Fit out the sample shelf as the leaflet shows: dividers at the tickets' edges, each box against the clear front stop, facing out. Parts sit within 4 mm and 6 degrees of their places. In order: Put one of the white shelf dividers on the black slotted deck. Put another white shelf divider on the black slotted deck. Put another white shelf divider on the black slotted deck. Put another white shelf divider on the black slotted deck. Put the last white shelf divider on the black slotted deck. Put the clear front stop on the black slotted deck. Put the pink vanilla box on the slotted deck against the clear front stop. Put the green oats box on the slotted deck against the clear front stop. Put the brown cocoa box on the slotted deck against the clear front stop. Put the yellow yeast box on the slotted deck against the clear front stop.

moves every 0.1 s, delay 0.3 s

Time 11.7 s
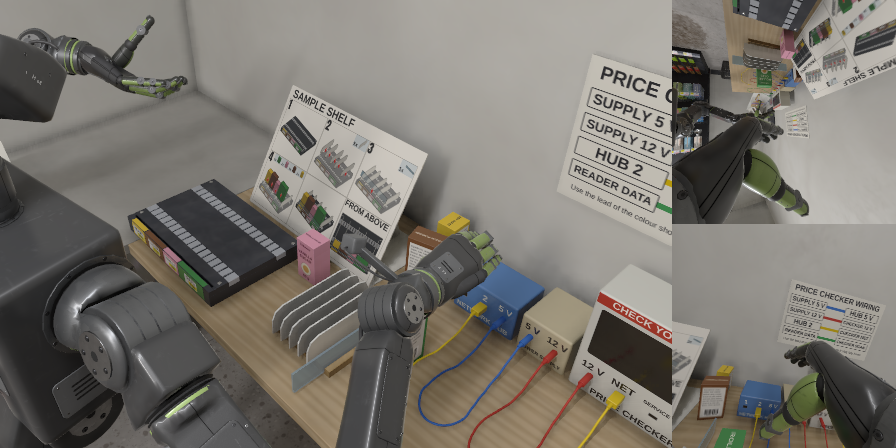C537 R543655429519573566575446539096t515488623i521606624m504606625r487607622l472604602e498663319 L427603516583448522446439558096t515512623i521394624m504394625r487393622l472396602e309639493

L549506502461505488500e551528516
L555512497462505493500e554523514
R499499499 L559517491463504498500
L561523484466504503500
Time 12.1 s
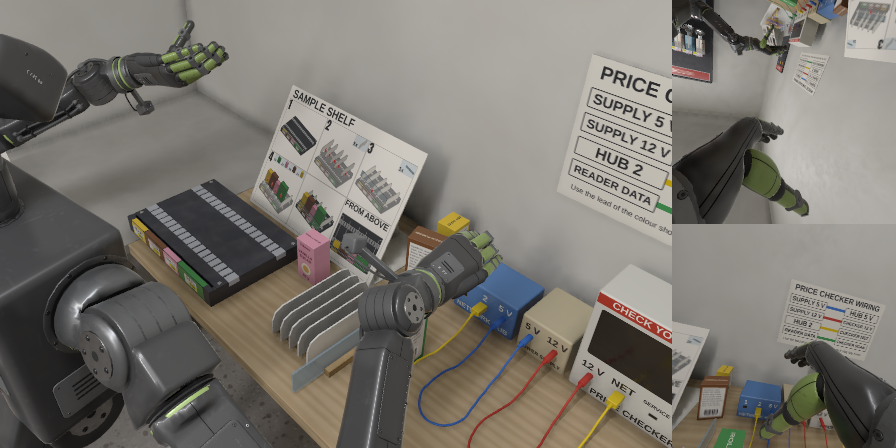C537 R543655429519573566575446539096t515488623i521606624m504606625r487607622l472604602e498663319 L446602520570449550441498581096t515512623i521394624m504394625r487393622l472396602e329653501

L563529476469504508500e558509505
L561533467473505512500e557504502
L558537457476505517500e555499499
L550538452481505519500e552495496
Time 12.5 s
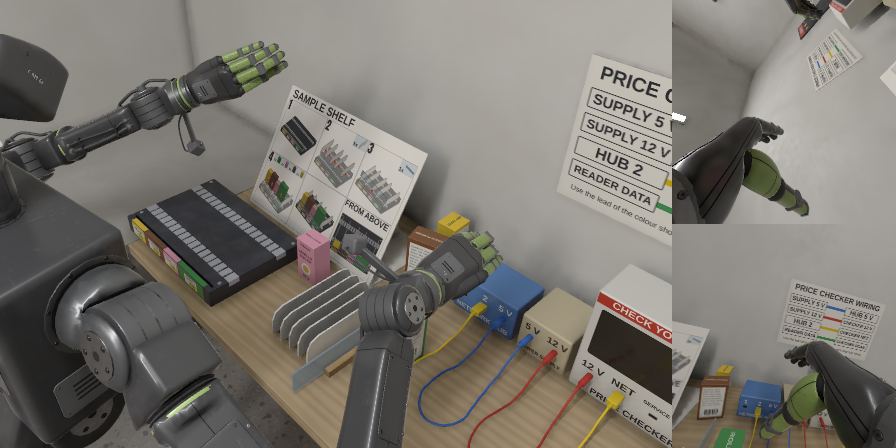C537 R543656429518573566575446539096t515488623i521606624m504606625r487607622l472604602e498663319 L474614514574482564445538574096t515512623i521394624m504394625r487393622l472396602e354659505

L542538447485505521500e547492495
L534539446489505522500e546490492
L526536446493506522500e541489491
L518535446495506522500e539488489
